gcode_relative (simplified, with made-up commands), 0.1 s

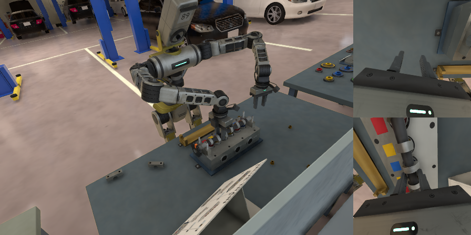R 461 -39 118, 0 0 -100, 100 1 0, 29. L 420 299 122, 0 0 -100, -24 -97 0, 43. Base. Camera 994 -536 758, -73 38 -57, 54 83 -14

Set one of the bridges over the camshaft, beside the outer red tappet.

T1 G91 G1 X-0.1 Y-0.5 Z7.6
